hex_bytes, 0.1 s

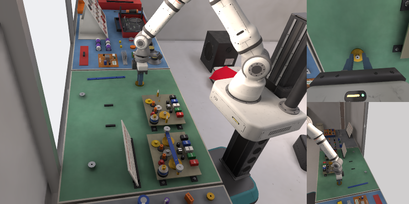R 5 708 1033, 1 100 -1, 20 -1 -98, 26. Base. Camera 730, 7 63 77, 99 -10 0

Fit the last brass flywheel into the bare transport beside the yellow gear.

800800800800800800FFE800800800
